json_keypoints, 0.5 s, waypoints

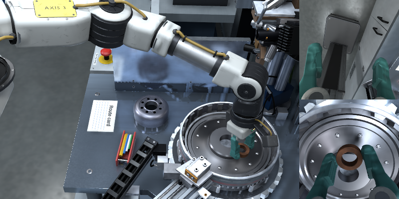R 64 -736 116, -11 -9 -99, -64 77 0, 34. L 403 -6 274, 0 0 -100, 0 -100 0, 72. Camera -452 -528 785, 71 2 -71, 3 -100 1
{"right": {"points": [77.1, -725.1, 234.7, 81.4, -757.1, 115.9, 46.4, -715.5, 115.9]}, "left": {"points": [403.3, -6.4, 394.0, 403.0, -52.1, 273.9, 403.1, 39.9, 274.0]}}

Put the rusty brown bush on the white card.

{"right": {"points": [163.5, -561.7, 249.4, 163.1, -588.1, 130.7, 137.4, -557.5, 130.7]}, "left": {"points": [403.1, -6.4, 394.0, 402.9, -52.2, 274.0, 403.0, 39.8, 274.1]}}
